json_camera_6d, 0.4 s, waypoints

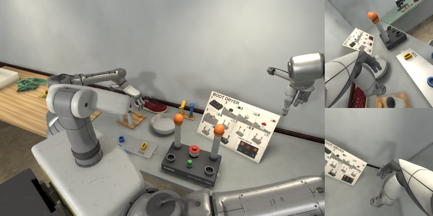R 482 -5 785, 2 80 60, 74 -41 53, 69, tips 12 8 134, 26 93 135, 7 94 135, -11 43 71. L -178 -6 1341, 2 80 60, -95 -18 27, 50, tips 13 -17 134, 25 -84 135, 7 -84 135, -11 -43 72. Base. Camera 993, -1 -80 -60
{"right": {"position": [0.482, -0.005, 0.785], "rotation": [-0.668, -0.439, 0.601, 0.744, -0.412, 0.526], "gripper": 0.069, "thumb": [0.012, 0.008, 0.134], "index": [0.026, 0.093, 0.135], "middle": [0.007, 0.094, 0.135], "ring": [-0.011, 0.043, 0.071]}, "left": {"position": [-0.178, -0.006, 1.341], "rotation": [-0.321, 0.571, -0.756, -0.947, -0.178, 0.268], "gripper": 0.050, "thumb": [0.013, -0.017, 0.134], "index": [0.025, -0.084, 0.135], "middle": [0.007, -0.084, 0.135], "ring": [-0.011, -0.043, 0.072]}, "base": [0.000, 0.000, 0.000]}

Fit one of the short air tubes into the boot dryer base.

{"right": {"position": [0.482, -0.005, 0.785], "rotation": [-0.668, -0.439, 0.601, 0.744, -0.412, 0.526], "gripper": 0.070, "thumb": [0.012, 0.008, 0.134], "index": [0.026, 0.094, 0.135], "middle": [0.007, 0.093, 0.135], "ring": [-0.011, 0.043, 0.071]}, "left": {"position": [-0.226, 0.001, 1.388], "rotation": [-0.355, 0.568, -0.743, -0.935, -0.203, 0.292], "gripper": 0.050, "thumb": [0.013, -0.018, 0.134], "index": [0.026, -0.083, 0.135], "middle": [0.007, -0.084, 0.135], "ring": [-0.011, -0.043, 0.072]}, "base": [0.000, 0.000, 0.000]}
